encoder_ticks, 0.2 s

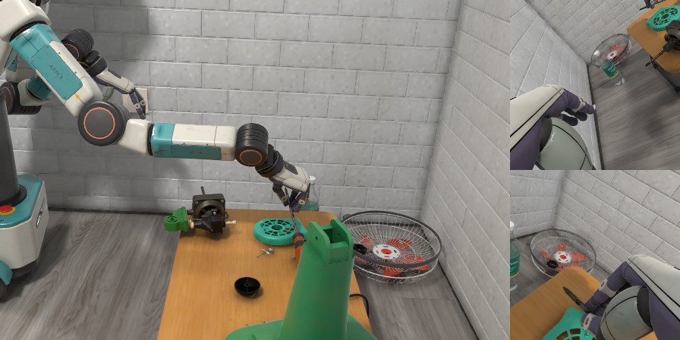R joints 62 24 0 54 45 -56 -19, 776 -364 347, 5 24 -97, 100 2 5, 0, tips 16 40 121, 21 54 121, 5 54 122, -12 52 118, -28 53 106. L joints 12 -1 -52 143 -40 -101 29, 381 -14 457, 0 0 -100, -100 0 0, 93, tips 15 10 122, 21 -103 119, 4 -105 123, -13 -106 119, -28 -102 98. Torso joints 6. Camera 435 -1469 951, 20 89 -41, 98 -20 4
2753,2325,2053,2659,2564,1415,1831,0,16,40,121,21,54,121,5,54,122,-12,52,118,-28,53,106,2189,2041,1456,3671,1593,900,2373,93,15,10,122,21,-103,119,4,-105,123,-13,-106,119,-28,-102,98,6

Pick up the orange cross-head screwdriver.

2710,2328,2061,2725,2535,1412,1890,0,20,77,98,19,28,107,5,42,116,-12,50,117,-28,53,106,2189,2041,1456,3671,1593,900,2373,93,15,10,122,21,-103,119,4,-105,123,-13,-106,119,-28,-101,98,6
